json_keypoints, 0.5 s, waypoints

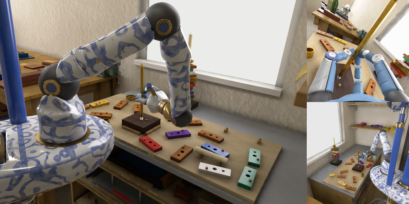R 406 126 168, -5 100 0, 100 5 6, 5, tips 0 -17 146, 4 5 145, -7 5 143. Base. Camera -49 -721 499, 48 80 -36, 87 -49 5
{"arm": {"points": [411.9, 6.4, 167.3, 393.2, 125.6, 167.1, 418.4, 126.8, 168.6], "thumb": [0.0, -17.2, 146.2], "index": [3.6, 4.8, 145.1], "middle": [-7.3, 4.7, 143.2]}, "base": [0.0, 0.0, 0.000]}

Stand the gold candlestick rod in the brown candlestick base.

{"arm": {"points": [411.8, 5.8, 164.4, 395.8, 125.1, 164.3, 415.8, 126.1, 165.6], "thumb": [0.0, 0.0, 137.2], "index": [-12.5, -9.1, 132.0], "middle": [6.6, -3.7, 133.8]}}
